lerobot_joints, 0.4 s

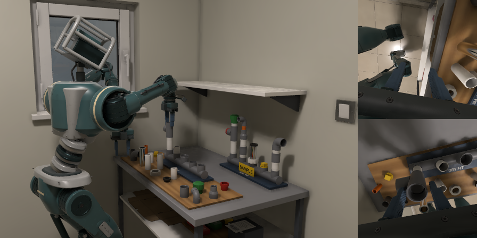R joints 106 -3 -113 48 -62 84 63, 567 13 234, 0 0 -100, -28 -96 0, 48. L joints 119 11 -130 130 -87 47 -5, 280 60 112, 0 1 -100, 93 -37 0, 47. Torso joints 371. Base. Camera -699 -1314 568, 70 69 -17, 70 -71 1
{"right_j1.pos": 106.1, "right_j2.pos": -3.1, "right_j3.pos": -112.8, "right_j4.pos": 48.3, "right_j5.pos": -62.1, "right_j6.pos": 83.8, "right_j7.pos": 62.9, "right_grip.pos": 44, "left_j1.pos": 119.1, "left_j2.pos": 11.3, "left_j3.pos": -130.2, "left_j4.pos": 130.3, "left_j5.pos": -86.5, "left_j6.pos": 47.3, "left_j7.pos": -4.6, "left_grip.pos": 43, "t1.pos": 370.9, "forward.pos": 0.0, "left.pos": 0.0, "turn_left.pos": 0.0}

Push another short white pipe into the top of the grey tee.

{"right_j1.pos": 107.2, "right_j2.pos": -3.3, "right_j3.pos": -112.2, "right_j4.pos": 47.6, "right_j5.pos": -61.7, "right_j6.pos": 85.2, "right_j7.pos": 62.7, "right_grip.pos": 46, "left_j1.pos": 120.2, "left_j2.pos": 13.2, "left_j3.pos": -129.3, "left_j4.pos": 129.4, "left_j5.pos": -83.5, "left_j6.pos": 48.7, "left_j7.pos": -8.6, "left_grip.pos": 43, "t1.pos": 371.1, "forward.pos": 0.0, "left.pos": 0.0, "turn_left.pos": 0.0}
